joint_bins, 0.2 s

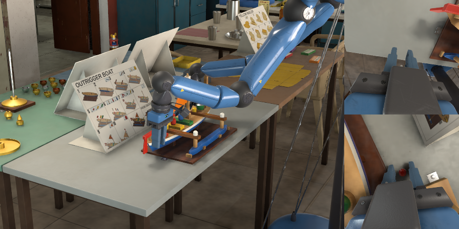R joints -28 38 45 24 -64 -54, 606 156 18, 13 49 -86, 97 -26 0, 34. L joints 56 33 79 4 -109 -55, 402 660 130, 9 0 -100, -1 -100 0, 24. Torso joints 685. Base. Camera -560 2189 901, 48 -81 -35, -86 -51 0

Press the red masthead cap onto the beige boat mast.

128 128 129 127 127 129 23 128 128 128 128 128 128 65 128 128 128 128
